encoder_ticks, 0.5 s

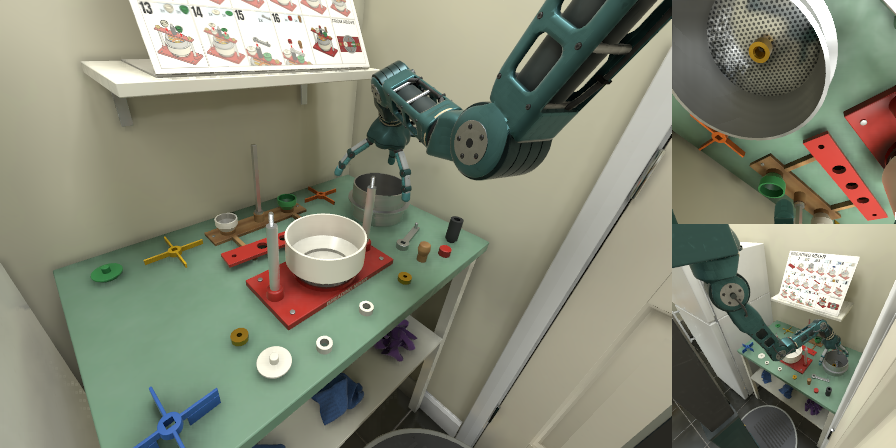R joints 12 16 86 -29 -69 -127, 530 -140 924, 13 1 -99, -50 86 -6, 148, tips 0 -99 143, 86 50 144, -86 50 143. Torso joints 811. Base. Camera 1 360 1237, 68 -50 -53, -55 -83 6
2182,2232,3027,1716,1265,603,148,0,-99,143,86,50,144,-86,50,143,811,0,0,2048

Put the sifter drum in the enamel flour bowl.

2224,2295,2906,1711,1338,602,148,0,-99,144,86,50,144,-86,50,143,811,0,0,2048
